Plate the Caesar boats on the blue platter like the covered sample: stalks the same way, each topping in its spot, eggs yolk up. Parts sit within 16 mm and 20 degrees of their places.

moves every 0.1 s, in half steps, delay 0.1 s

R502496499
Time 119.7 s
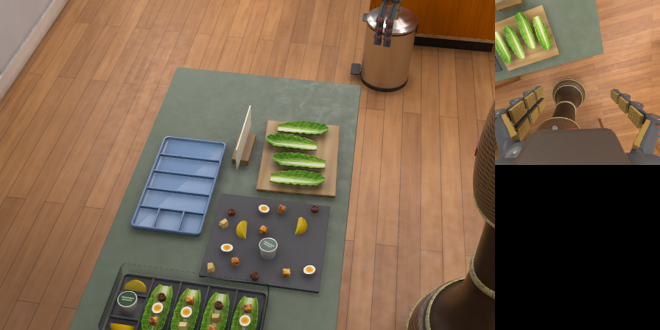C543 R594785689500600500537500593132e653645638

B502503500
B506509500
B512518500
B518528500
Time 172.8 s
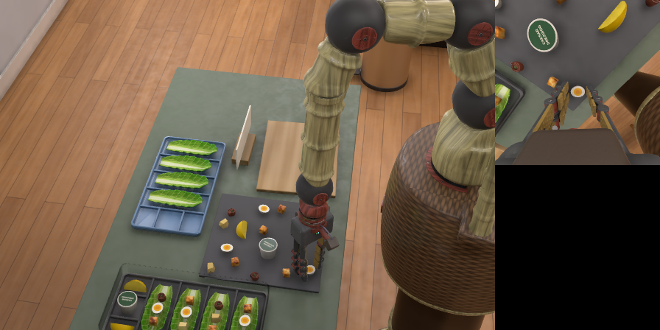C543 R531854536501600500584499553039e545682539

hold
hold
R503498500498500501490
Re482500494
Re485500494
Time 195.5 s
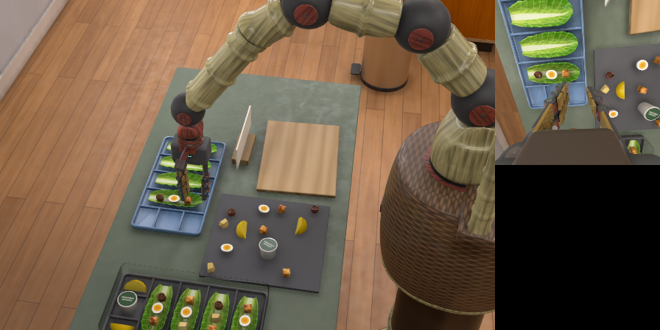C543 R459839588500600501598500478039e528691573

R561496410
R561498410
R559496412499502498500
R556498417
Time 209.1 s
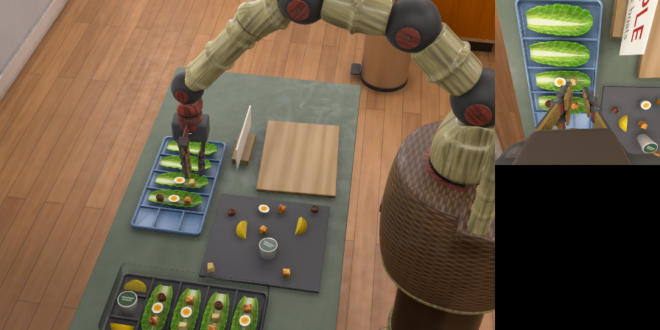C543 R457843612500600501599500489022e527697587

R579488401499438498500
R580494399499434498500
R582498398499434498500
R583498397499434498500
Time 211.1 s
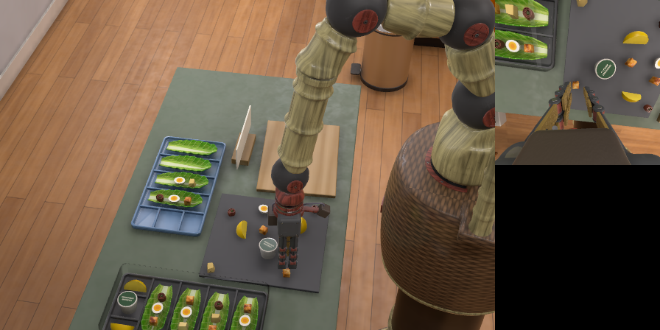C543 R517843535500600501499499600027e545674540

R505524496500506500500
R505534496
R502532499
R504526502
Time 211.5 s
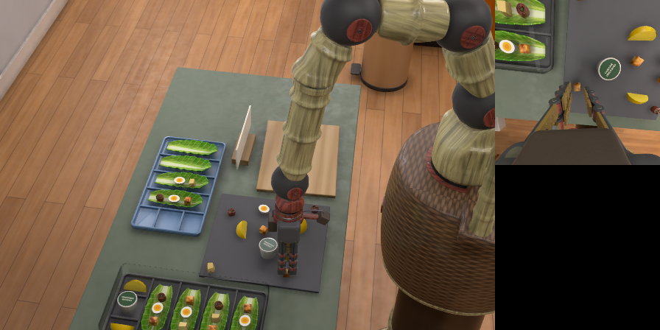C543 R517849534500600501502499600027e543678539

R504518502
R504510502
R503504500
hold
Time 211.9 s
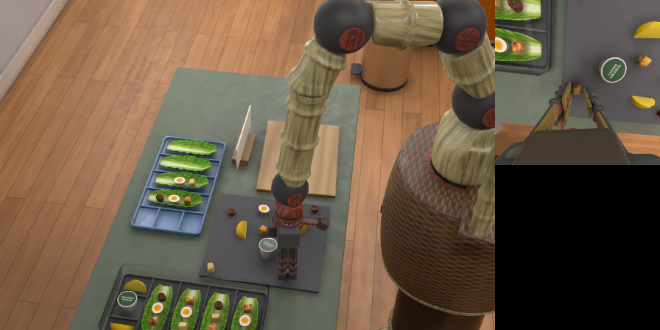C543 R517853534500600501502499600027e540682539

R503498500
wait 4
R501496502
hold
hold
R501498502
hold
hold
R503496500500500500490
hold
hold
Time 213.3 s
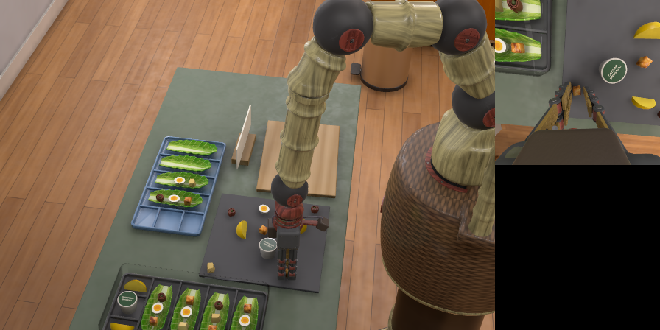C543 R517853534500600501502499600027e540682539

hold
hold
R503496503500500500497
hold
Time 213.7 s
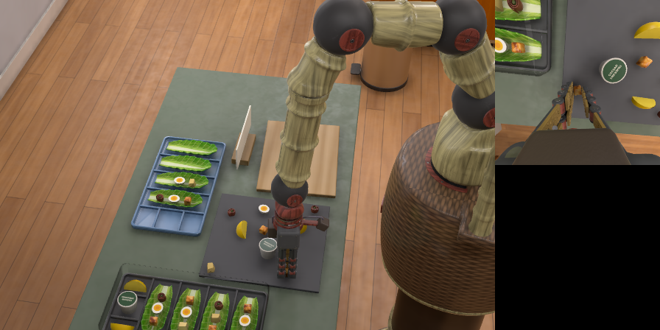C543 R517853534500600501502499600018e540682539

hold
R503488500
R503470500
R495450507498498501500
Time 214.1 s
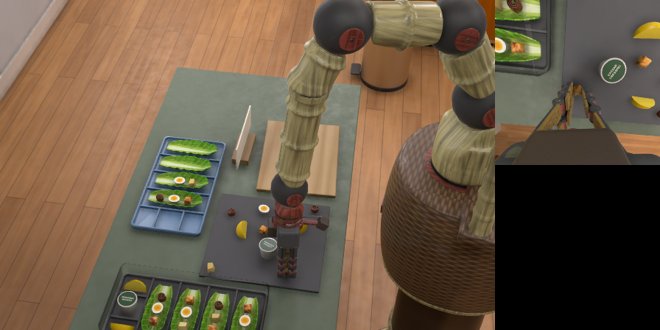C543 R517853535501600501502499600018e540682539

R487438519498492501500
R464442541500482500500
R438458567500468500500
R419476588500458497500
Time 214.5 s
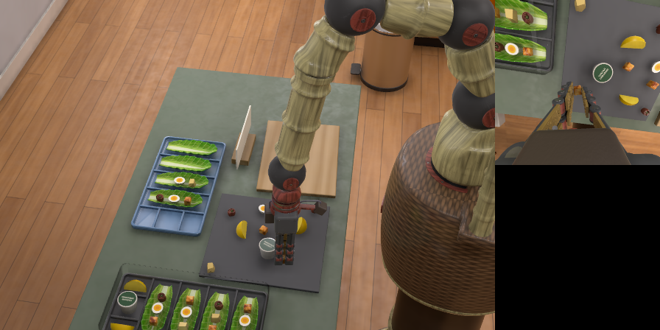C543 R513842538500600500496500600018e545673543

R412490597502454499500
R410496598500454500500
R412498597501454502500
R412496597501452502500
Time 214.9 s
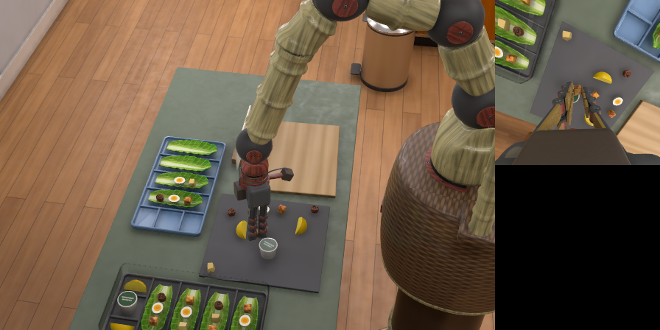C543 R496839557501600500466501594018e540675557

R412496597501452502500
R412496597501452502500
R412498597501454502500
R410498598503454503500
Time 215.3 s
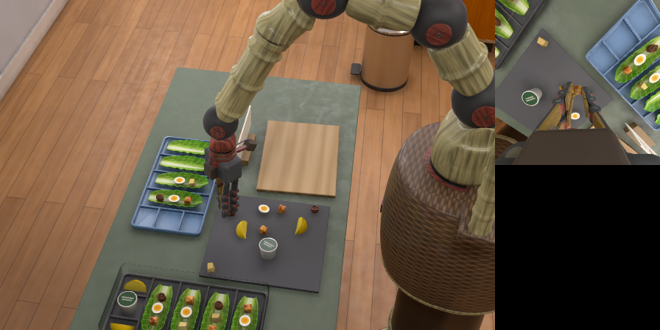C543 R479839574501600499440501580018e534682568

R410496598503454503500
R412496597501452502500
R412496597501452502500
R412498597500454503500
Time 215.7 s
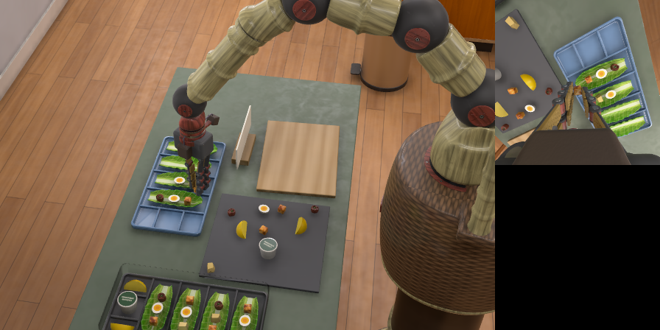C543 R461839594501600500417501556018e527693579

R415498594500456503500
R430500579501462504500
R452506555503474503500
R476506528503486503500
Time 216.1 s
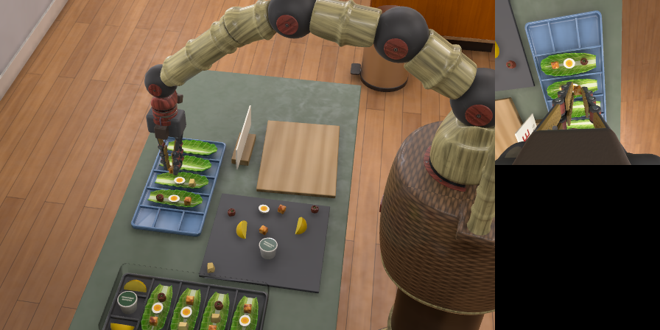C543 R441840616501600499403501524018e521708589

R492502509
R501498502501498502500
hold
R503498500
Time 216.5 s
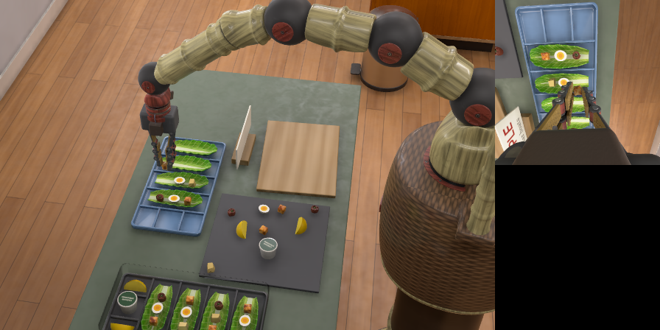C543 R437841619501600500402501517018e520712590

hold
R503506500
R504522499
R504536499
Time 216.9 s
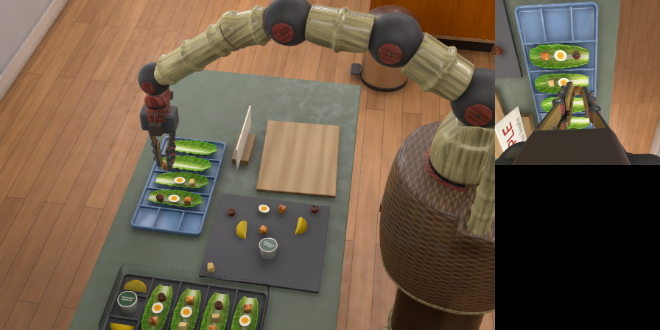C543 R437841620501600501401500517018e520713590

R503538500
R503530500
R504524502
R504514502500500503500
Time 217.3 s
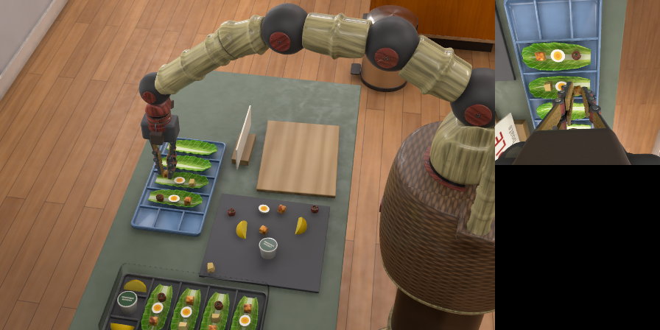C543 R437849619501600500402501517018e519719590

R504508502
R504502499
hold
R503498500
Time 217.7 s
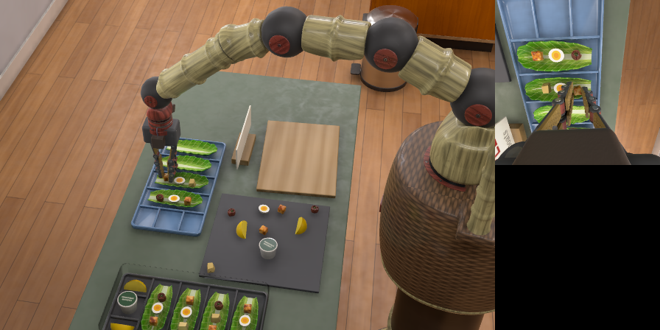C543 R437852619500600500401500517018e518720591

hold
hold
hold
hold
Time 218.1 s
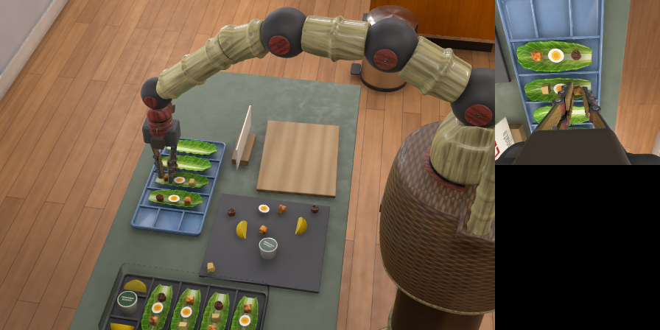C543 R437852619500600500401500517018e518721591

R503496500500500500504
hold
hold
hold
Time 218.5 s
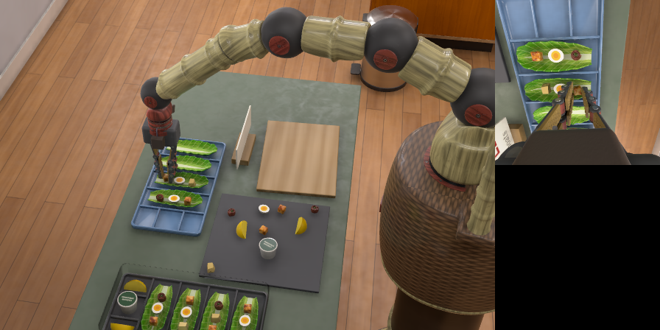C543 R437852619500600500401500517018e518721591

hold
hold
R504478502500500500504
R506458498
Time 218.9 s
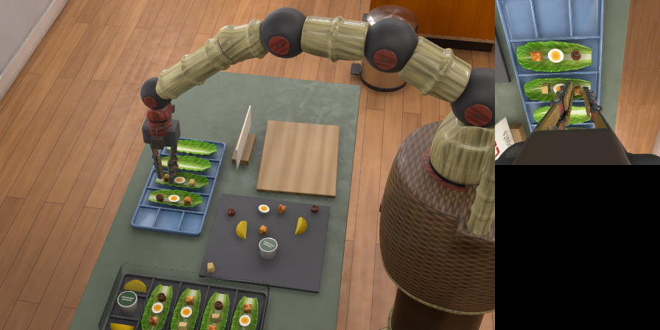C543 R437852619500600500401500517022e518721591

R508438485
R519436466500498500500
R529446434500494500500
R541462406500492500500
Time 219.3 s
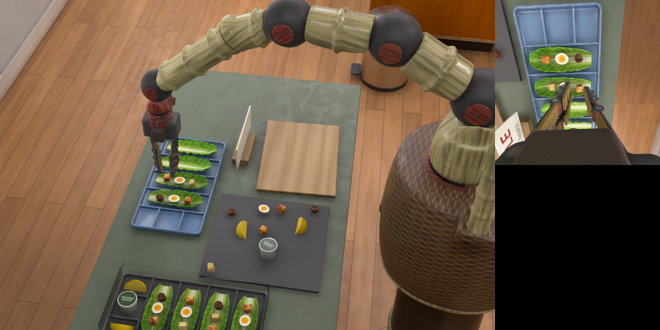C543 R439843616500600501401500517026e520711588

R550482388499492498500
R551490383499492498500
R551498383499490498500
R552496384499490498500
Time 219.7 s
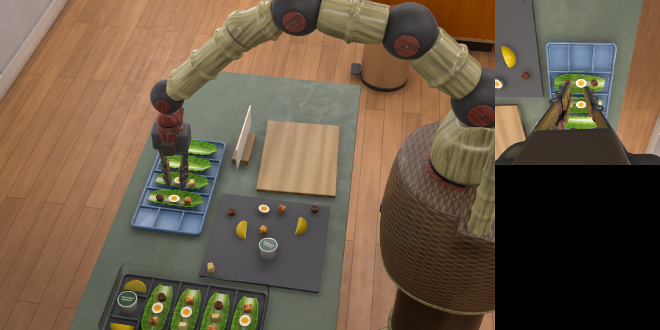C543 R447838595500600501401499511026e524697577

R553496386499492498500
R552496384499492498500
R552496384499490498500
R552496384499490498500
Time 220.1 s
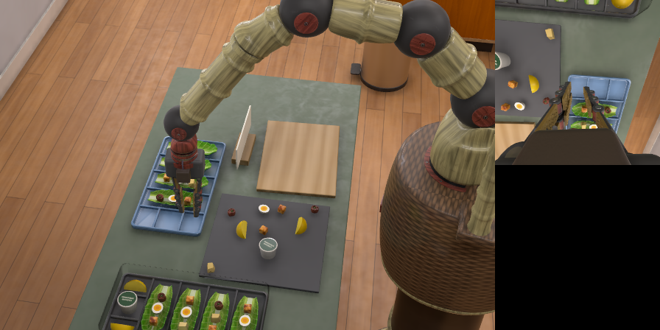C543 R456838574500600501400500506026e527690564

R550496385499492498500
R547500394497492500500
R536518421497494500500
R524532451
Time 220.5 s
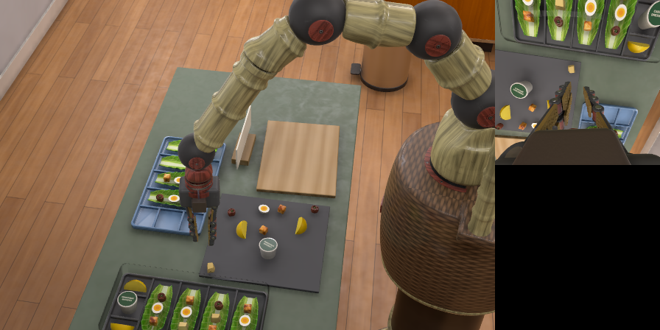C543 R467838547500600501400500499026e531685550

R512528480499498498500
R503508495
hold
hold
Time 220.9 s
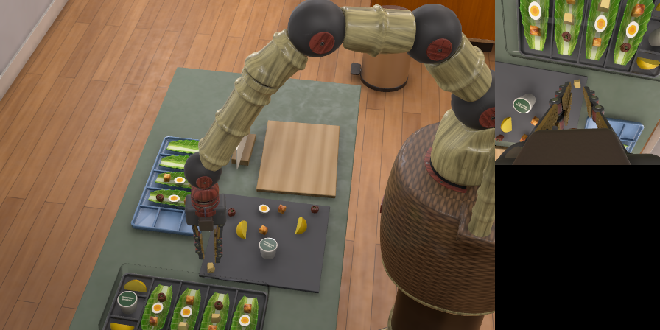C543 R469844540501600501400501497026e530688546

R504496502
hold
R501506502
R500522503
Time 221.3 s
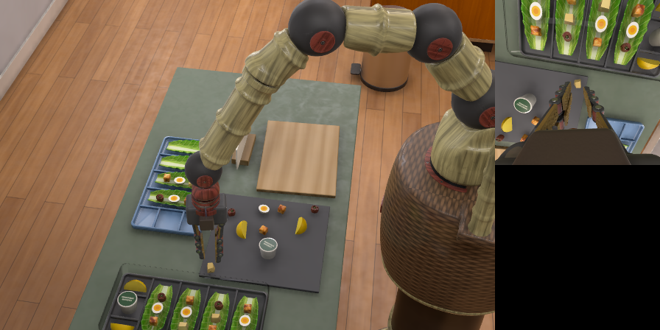C543 R470844540500600501400500497026e530688546

R501534504
R503538503
R503532500
R503524500
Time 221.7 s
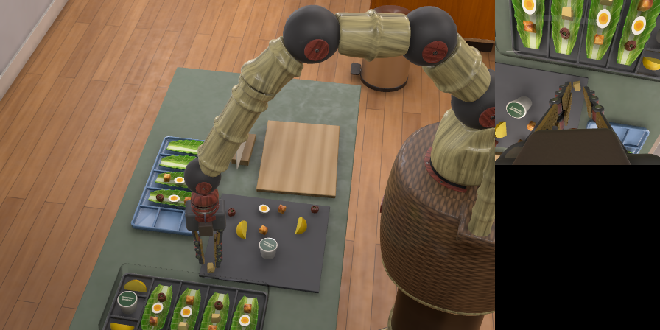C543 R469850541501600500400501497026e527693546

R503512500
R504506502
R503502503
hold
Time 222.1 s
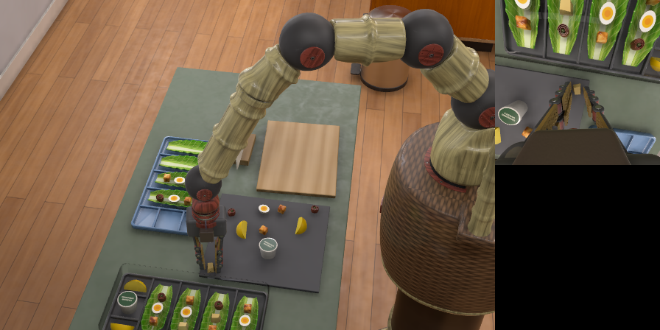C543 R469854540501600500400501497026e526696546

hold
hold
R503494500500500500487
hold
R503496500
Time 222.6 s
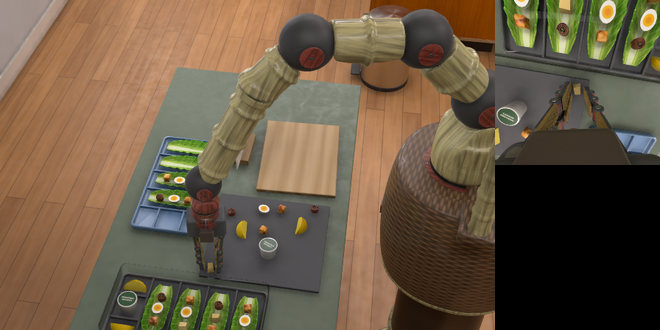C543 R469855541501600500400501497026e525696546

hold
Re489502499
hold
hold
